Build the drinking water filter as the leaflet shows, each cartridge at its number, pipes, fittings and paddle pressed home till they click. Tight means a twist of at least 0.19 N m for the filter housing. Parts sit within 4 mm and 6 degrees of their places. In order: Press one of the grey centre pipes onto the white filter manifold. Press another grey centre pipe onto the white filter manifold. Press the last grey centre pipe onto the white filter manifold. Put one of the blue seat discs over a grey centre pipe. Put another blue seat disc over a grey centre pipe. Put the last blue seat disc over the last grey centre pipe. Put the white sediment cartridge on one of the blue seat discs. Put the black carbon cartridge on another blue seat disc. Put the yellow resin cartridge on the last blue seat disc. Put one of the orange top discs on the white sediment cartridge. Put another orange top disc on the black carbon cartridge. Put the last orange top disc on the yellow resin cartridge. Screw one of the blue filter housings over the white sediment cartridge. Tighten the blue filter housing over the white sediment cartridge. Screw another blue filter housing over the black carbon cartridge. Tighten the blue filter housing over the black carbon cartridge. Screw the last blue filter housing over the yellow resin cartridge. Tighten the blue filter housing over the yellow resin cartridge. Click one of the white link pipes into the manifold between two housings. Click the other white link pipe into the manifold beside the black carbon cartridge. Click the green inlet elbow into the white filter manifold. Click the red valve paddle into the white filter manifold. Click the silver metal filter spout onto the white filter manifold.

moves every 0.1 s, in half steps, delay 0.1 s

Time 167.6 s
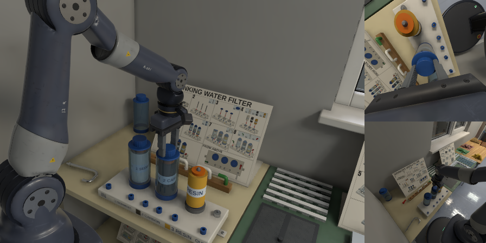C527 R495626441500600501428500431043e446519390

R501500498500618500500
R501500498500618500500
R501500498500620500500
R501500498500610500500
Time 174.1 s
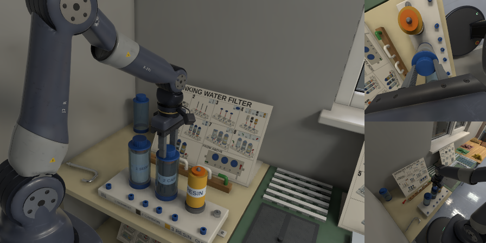C527 R495626441500600501429501430043e446519391

R502500497500620500500
R502500497500618500500
R501500498500618500500
R501500498500612500500
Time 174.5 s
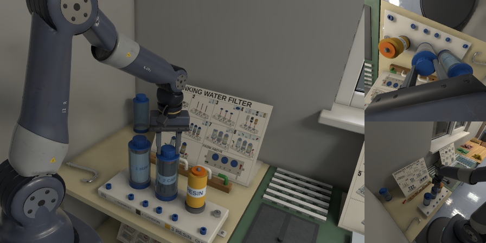C527 R495626441500600500400500501043e446519391

R500500497500568500500
R500500497500524500500
hold
hold
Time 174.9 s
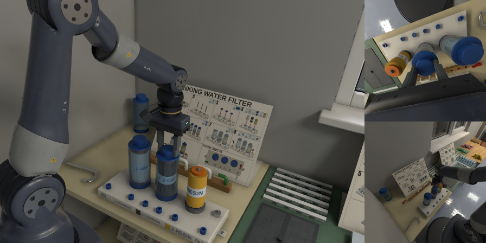C527 R495626441500600500414500552043e446519391

R500498497500500500510
R500498497500500500509
hold
hold
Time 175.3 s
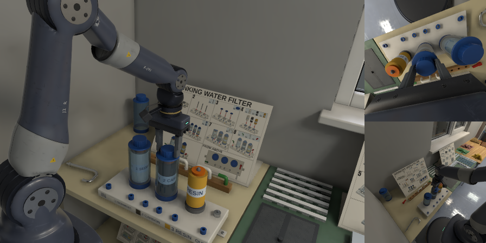C527 R495626441500600500414500552052e446519391

R500500500500492500500
R500500500500452500500
R500500500500408500500
R501500498500390500500
